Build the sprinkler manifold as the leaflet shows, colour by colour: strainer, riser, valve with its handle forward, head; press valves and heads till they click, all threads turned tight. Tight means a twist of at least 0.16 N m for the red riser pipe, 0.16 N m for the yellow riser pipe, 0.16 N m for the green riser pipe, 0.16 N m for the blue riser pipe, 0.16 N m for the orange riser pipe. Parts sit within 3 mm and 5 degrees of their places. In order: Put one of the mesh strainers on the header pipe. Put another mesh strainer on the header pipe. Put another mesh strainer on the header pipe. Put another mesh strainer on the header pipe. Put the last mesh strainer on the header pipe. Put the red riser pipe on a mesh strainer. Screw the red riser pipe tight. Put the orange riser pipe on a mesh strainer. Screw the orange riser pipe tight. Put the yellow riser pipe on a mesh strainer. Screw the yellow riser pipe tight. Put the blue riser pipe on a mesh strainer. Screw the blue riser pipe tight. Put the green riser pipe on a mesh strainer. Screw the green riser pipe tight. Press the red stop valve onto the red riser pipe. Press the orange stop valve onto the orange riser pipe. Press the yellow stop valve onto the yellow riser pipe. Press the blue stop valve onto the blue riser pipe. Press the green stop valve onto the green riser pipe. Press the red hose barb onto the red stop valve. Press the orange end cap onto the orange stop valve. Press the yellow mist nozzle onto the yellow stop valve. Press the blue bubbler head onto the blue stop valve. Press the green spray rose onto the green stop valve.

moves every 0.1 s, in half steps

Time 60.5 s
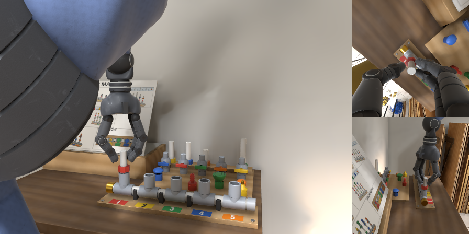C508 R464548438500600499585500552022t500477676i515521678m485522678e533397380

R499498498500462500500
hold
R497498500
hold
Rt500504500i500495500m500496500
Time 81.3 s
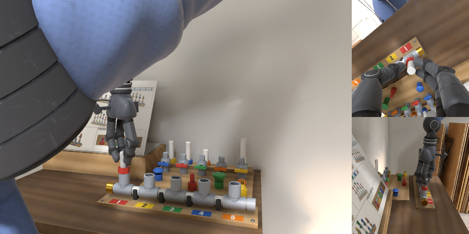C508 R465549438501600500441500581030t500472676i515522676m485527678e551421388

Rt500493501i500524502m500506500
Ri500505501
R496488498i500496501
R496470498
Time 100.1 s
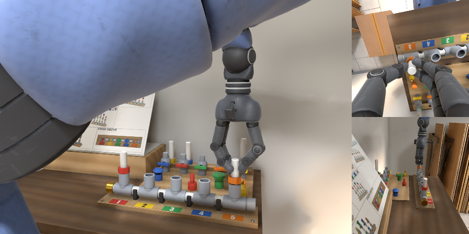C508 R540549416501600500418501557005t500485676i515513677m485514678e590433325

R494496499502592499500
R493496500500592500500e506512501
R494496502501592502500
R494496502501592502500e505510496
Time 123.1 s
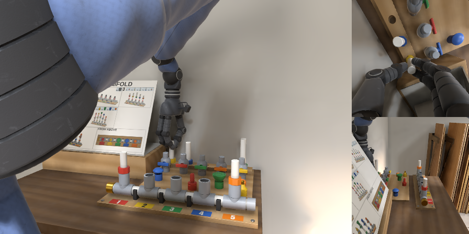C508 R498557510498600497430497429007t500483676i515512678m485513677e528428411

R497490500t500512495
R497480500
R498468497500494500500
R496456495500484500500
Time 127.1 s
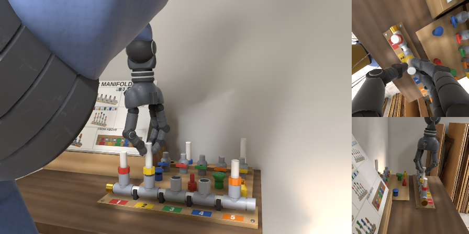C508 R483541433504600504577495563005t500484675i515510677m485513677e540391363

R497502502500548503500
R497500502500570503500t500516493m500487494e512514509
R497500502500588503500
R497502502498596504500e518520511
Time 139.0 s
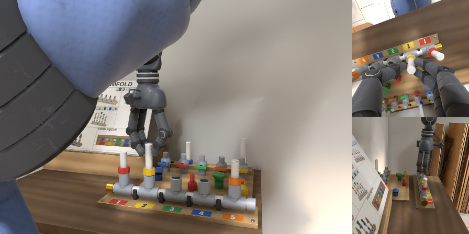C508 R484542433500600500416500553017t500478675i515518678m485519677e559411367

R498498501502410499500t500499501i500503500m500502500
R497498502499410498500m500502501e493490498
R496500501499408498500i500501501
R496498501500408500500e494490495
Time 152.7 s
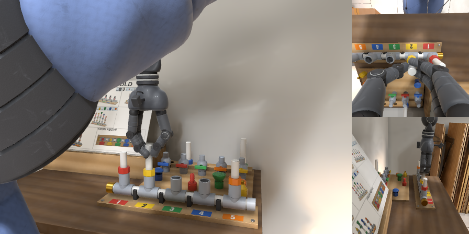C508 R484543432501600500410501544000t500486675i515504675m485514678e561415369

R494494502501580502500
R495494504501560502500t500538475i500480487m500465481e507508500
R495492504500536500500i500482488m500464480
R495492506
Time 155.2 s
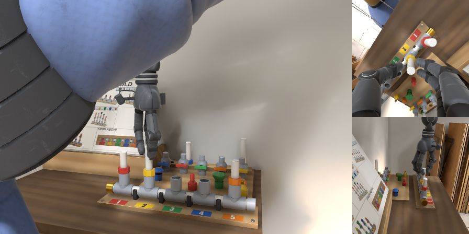C508 R484543433501600500467500594038t500468676i515527676m485530678e563417370

Ri500507501
R496484498i500494501
R496466498
R501450512500492500500
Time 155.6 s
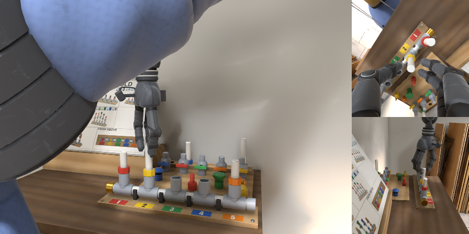C508 R484539433501600500466500594040t500468676i515533678m485530678e563416368

R510440530500480500500e490472480
R520450555500466500500e484476492
R528474579500452500500e482492513
R535496592500442500500e483502528
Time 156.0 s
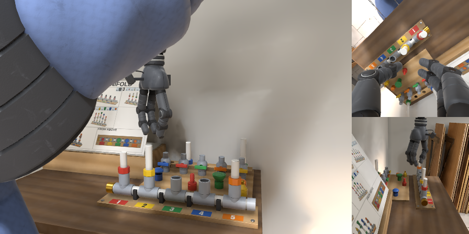C508 R488530444500600500444500583039t500468676i515531678m485530678e559411367

R536504593502438499500e481504532
R536506593503432500500e477504535
R536506591503428500500e473502538
R536506591503428500500e469502541
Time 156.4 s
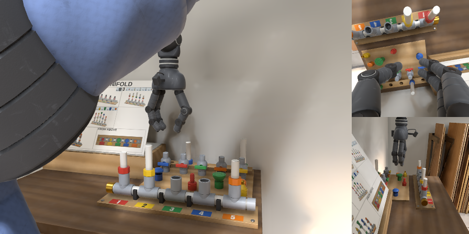C508 R498531465498600499410499544039t500468676i515531678m485530678e553411375

R536508593503428500500e462504546
R536508593503428500500e456504548
R536508593503430500500e452504552
R535510592502436499500
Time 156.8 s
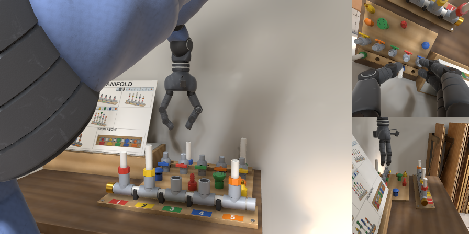C508 R507534486497600499400497491039t500468676i515531678m485530678e543411386

R535514592503440498500e463534563
R529526578504450499500e482550559
R524540557503462500500e494558552
R513538533502476499500e503552538
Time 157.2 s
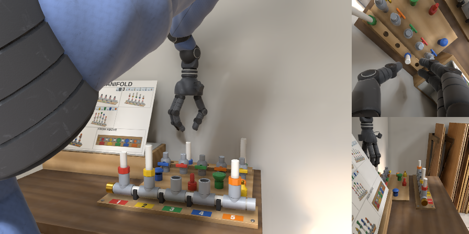C508 R514539503497600498411496454039t500468676i515531678m485530678e538419398

R501528512e507536522
R497516500
R496510498502500499500
hold
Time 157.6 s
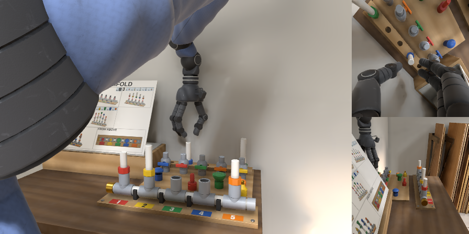C508 R515544505497600498413497450039t500468676i515531678m485530678e539424401

hold
hold
R496498498
hold
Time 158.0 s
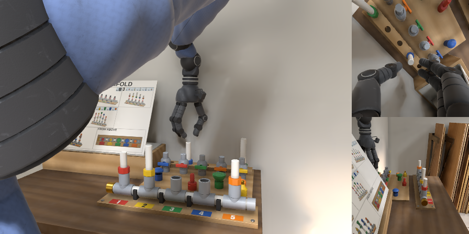C508 R515545505497600498413497450039t500468676i515531678m485530678e539424401

hold
R497518500t500501500i500499500m500499500
R497538500t500505500i500496500m500495500
R499544498
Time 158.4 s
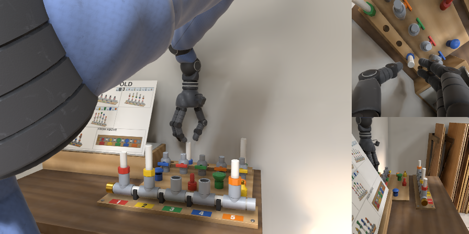C508 R515550505498600498413497450034t500471676i515528678m485528678e540427402

R497538500t500505500i500496500m500495500
R497530500t500505500i500496500m500495500
R496518498t500505500i500496500m500496500
R496508498t500505500i500496500m500495500
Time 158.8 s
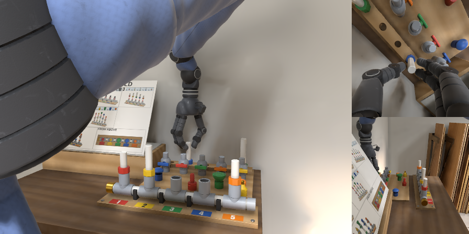C508 R515557505498600498413497450023t500477676i515524678m485522678e542431404

Rt500505500i500496500m500496500
Rt500504500i500496500m500496500
Rt500504500i500496500m500495500
Rt500504500i500496500
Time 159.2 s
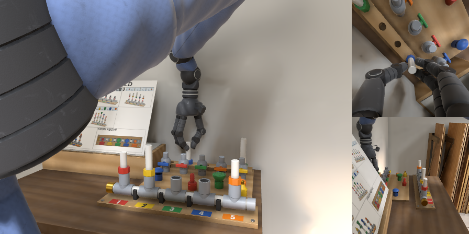C508 R515557505498600498413497450013t500482676i515519678m485517678e542431404

Rt500504500i500496500m500495500
Rt500499500i500496500m500499500
Rt500499500i500496500m500501500
Ri500496500m500501500
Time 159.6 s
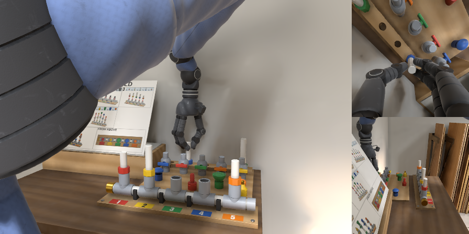C508 R515557505498600498413497450011t500482677i515515678m485517678e542431404

Rt500504499i500499500m500497499
Rt500510496i500495498m500492497
hold
Rt500511495i500492496m500491497
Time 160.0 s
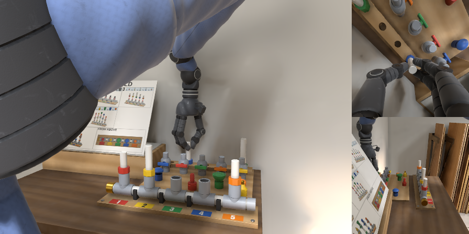C508 R515557505498600498413497450007t500485676i515515678m485515678e542431404

R497492500t500512495i500491496m500490497
R497482500500498500500
R498468497500494500500
R498454494500486500500e484470492
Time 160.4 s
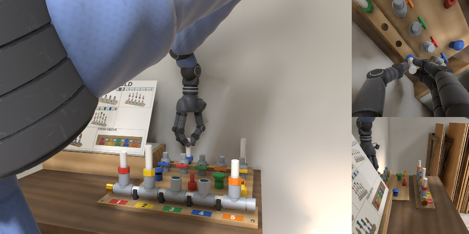C508 R515552504497600498415497447006t500485676i515514677m485514678e541429403

R498434484500464500500e488464484
R498418471500444500500e498460474
R502420450500430500500t500513495i500491496m500490496
R504432429497418500500t500514494i500489496m500489496
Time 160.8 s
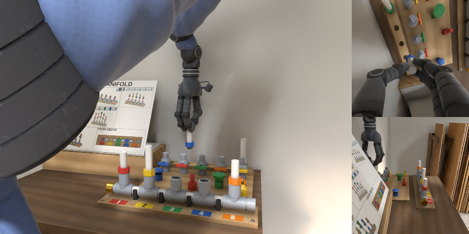C508 R515536496498600498448497415006t500485676i515514677m485514678e541417395

R503448415497410500500t500516493i500488495m500487495
R504462409497406500500t500517492i500487494m500486494
R506474405497404500500e498438431
R505484408497404500500e495442434
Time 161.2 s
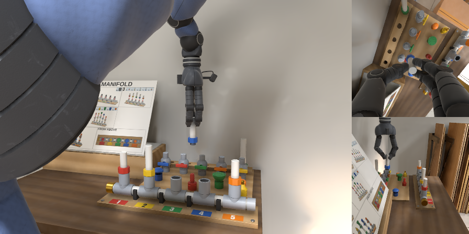C508 R517529476501600497518496402005t500486676i515514677m485514678e540402378

R505490408497404500500e498450434
R503494408497404500500e499454436
R504494406497404500500e499456433
R505494404497404500500e498458428
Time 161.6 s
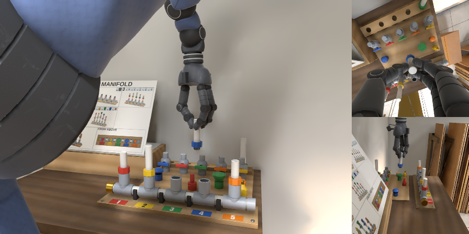C508 R518528455504600498580495440005t500486676i515514677m485514678e540390362

R503496402497404500500e500462424
R505496401497406500500e512472420
R505498401497414500500e545498420
R506506405497424500500e553510424
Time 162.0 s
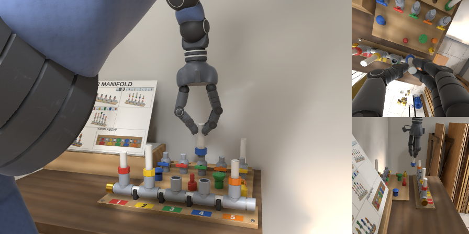C508 R519528433505600500600495505005t500486676i515514677m485514678e543384343

R505520421499436498500e559524442
R501530439499450498500e573546467
R499530466497470500500e564550492
R499526488e543540507
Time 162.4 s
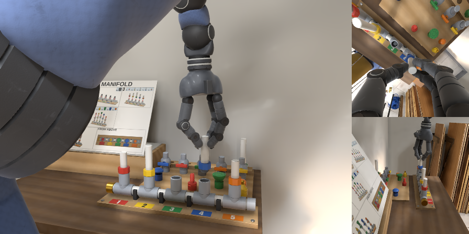C508 R520535422506600502593494536005t500486676i515514677m485514678e556391334

R496516501500498500500t500512495i500490496m500490496e530530513
R496506501500500500500t500511496i500491497e526526508
R496502498e518518504
Re508510501
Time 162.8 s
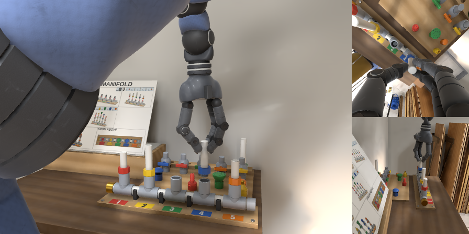C508 R520537422505600502593495536006t500485676i515514677m485514678e561396336

hold
R497496500
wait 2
R499504498499500498500e512516506
R499512498e521526511
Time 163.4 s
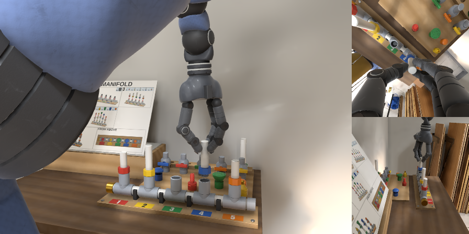C508 R520537422506600501593494536006t500485676i515514677m485514678e562397337

R497514500e526530511
R497510500e526528508
R496508498e525530506
R494508499e523528507
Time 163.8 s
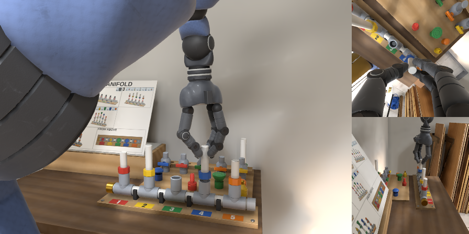C508 R520541422506600501593494536006t500485676i515514677m485514678e567403339

R497506500e515520503
Rt500512495i500490496
Rt500514494i500489496m500488496
Rt500516493i500487495m500487495
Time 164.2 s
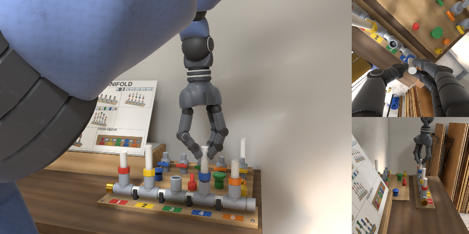C508 R520541422506600501593494536006t500486676i515514677m485514678e568405339

R497502500500504500500t500517492i500486494m500486494
R497502500498522501500e529534505
R498500501500544503500
R500500503500570503500
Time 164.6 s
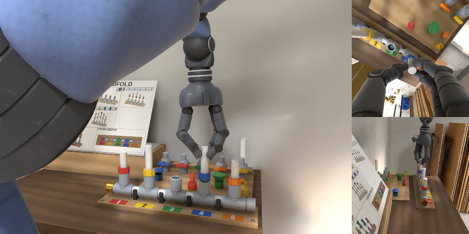C508 R520541422504600500599496513005t500485676i515513677m485513677e571409339

R497500502500590503500
R498500504502598503500
R500500503502598503500e522526493
R500500500502596503500
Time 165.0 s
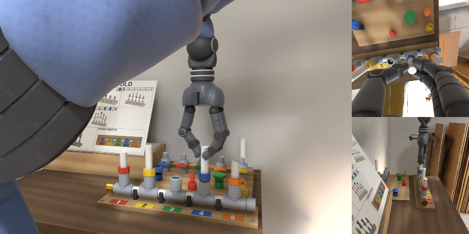C508 R520541422501600498582498443005t500485676i515513677m485513677e575414340

R500500500504596502500e520522487
R500500500504596502500
R500500500503596500500e516518491
R500500500501596502500
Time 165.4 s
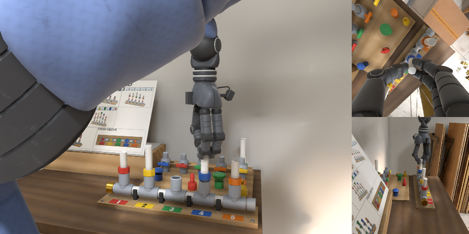C508 R521541423500600500523500403005t500485676i515513677m485513677e578417338

R499500498500596500500e512516496
R499500498500596500500
R499500498500594500500e510514497
R498500497500594500500
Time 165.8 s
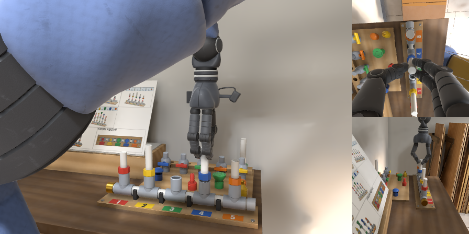C508 R521541423500600500452500412005t500485676i515513677m485513677e580420337

R498500497502596499500e510512497
R498500497502596499500
R498500497500594500500e510514497
R498500497501592502500e501500494
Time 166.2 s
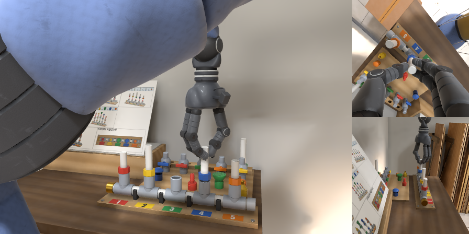C508 R522541422500600500406500466005t500485676i515513677m485513677e581422337

R495500496500590500500e499494496
R495500496500590500500
R496500498500590500500i500488495m500488495e506510498
R496500498500592500500
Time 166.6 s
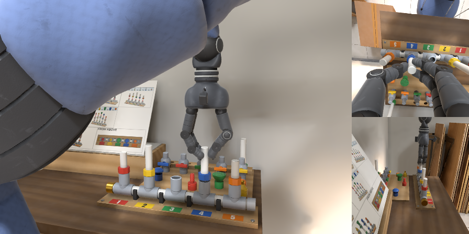C508 R522541422500600500406500535005t500485676i515513677m485513677e581421337

R493500498500592500500e508512501
R494500499500592500500
R494500499500592500500e507512502
R494500499500590500500
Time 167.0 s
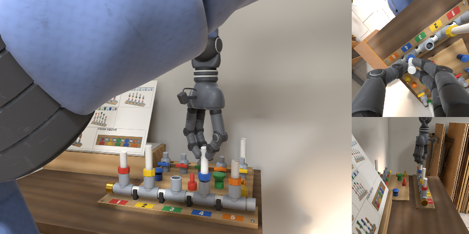C508 R521541421500600500451500587005t500485676i515513677m485513677e582423337

R494500499502590499500e506512501
R493500500500592500500
R494500502500584500500e508512501
R496500501500552500500
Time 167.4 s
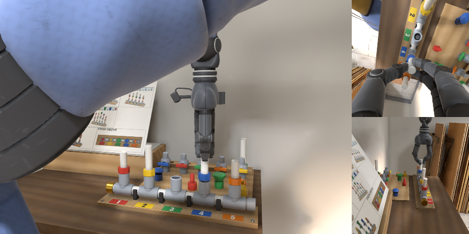C508 R521541421501600500513500599005t500485676i515513677m485513677e583425338

hold
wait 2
Rt500509497i500494498m500494498
R497500502500496500500t500499500i500499500m500499500
R497500502500492500500t500499500i500501500m500501500
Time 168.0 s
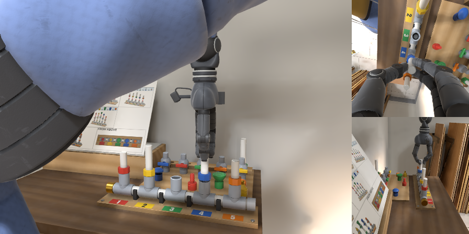C508 R521541421501600500516500599007t500484676i515513677m485513677e583425338

R497500500500484500500t500498500i500503500m500503500
R497500500500454500500t500497500i500505500m500505500e501498494
R500498500500424500500t500496499i500506500m500506500
R500498500500412500500t500496500i500506501m500506501e500496493
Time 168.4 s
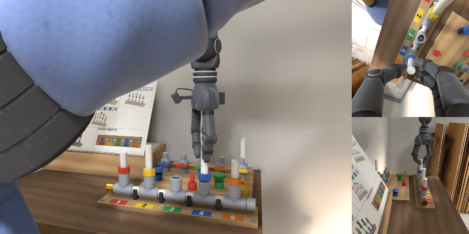C508 R521542421500600500482500598015t500480676i515517677m485517677e583424338

R499498498502408499500i500504501
R497496500502408499500e499496496
R498496501499410498500
R500498503499410498500e496494501
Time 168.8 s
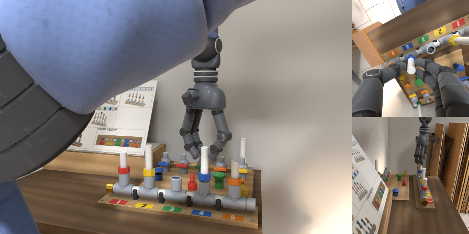C508 R521542421501600500423500564021t500477676i515521678m485521678e582423338

R498498501500410500500
R498496501500410500500e500496493
R498496501500408500500
R497498502500406500500e497496500
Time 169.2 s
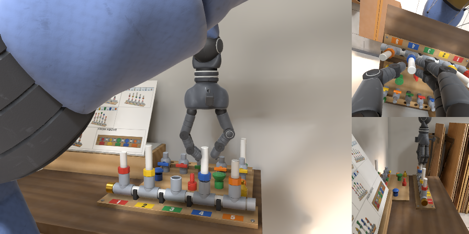C508 R522542422500600500400500498021t500477676i515521678m485521678e581421337

R496498501502406499500
R496496501502406499500e495492496
R496496501499406498500
R496498501499406498500
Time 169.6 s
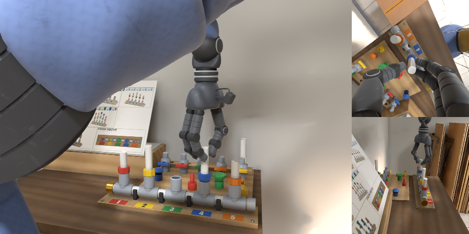C508 R521542422500600500427500432021t500477676i515521678m485521678e579418337

R496500501500406500500e498496497
R496498501500406500500
R494496499500404500500e496492498
R494496499500404500500
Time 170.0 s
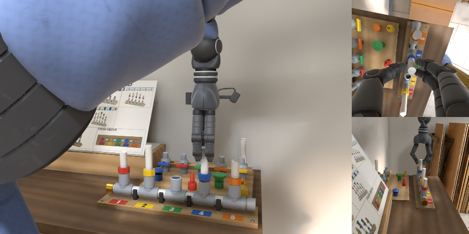C508 R521542423499600500491500400021t500477676i515521678m485521678e578416337

R494498499502406499500e496492498
R494498499502406499500
R496496498500406500500e493492498
R496498498500406500500
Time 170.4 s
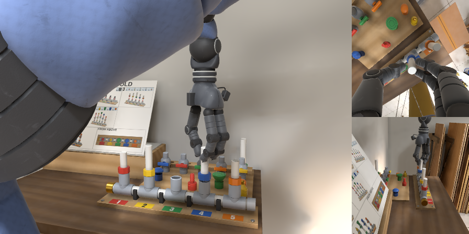C508 R520542423500600500560500420021t500477676i515521678m485521678e576414337

R496498498500406500500
R495498496499404498500e494490499
R496496498500404500500
R496496498500406500500e494490495
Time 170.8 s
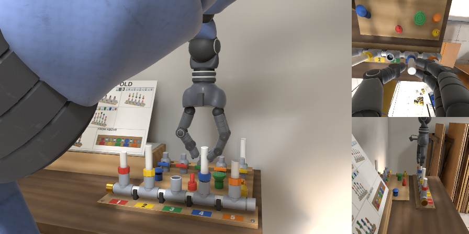C508 R520542422500600500598500481021t500477676i515521678m485521678e574412337

R499498496500414500500
R498498497500446500500
hold
R497498500502498499500
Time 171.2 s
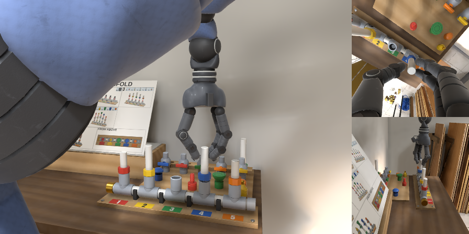C508 R520542422500600499597501522021t500477676i515521678m485521678e573410337

hold
hold
Rt500504500i500497500m500496500
R497496500500502500500t500505500i500496500m500495500e514518502
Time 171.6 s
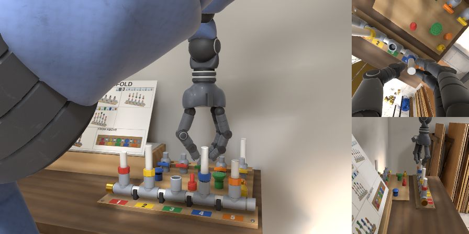C508 R520542422500600500597500522020t500478676i515521678m485521678e573410337

Rm500495500e521528504
R497498500500502500500t500505500i500496500m500495500e518526504
R497498500499504498500t500505500i500496500m500495500e515522503
Rt500499500i500496500m500499500e508512501
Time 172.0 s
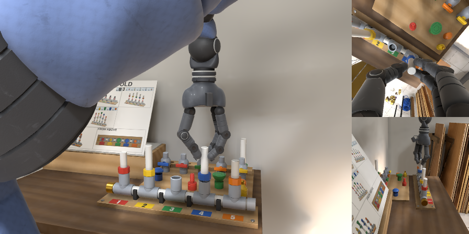C508 R520542422500600500598500520010t500483677i515516678m485516679e576414338

R497498500500502500500i500496501
R497498500500510500500t500502499i500501500m500498499
R497498500500542500500t500509497i500496498m500493497
R496498501500574500500t500515495i500492496m500488496e509512498
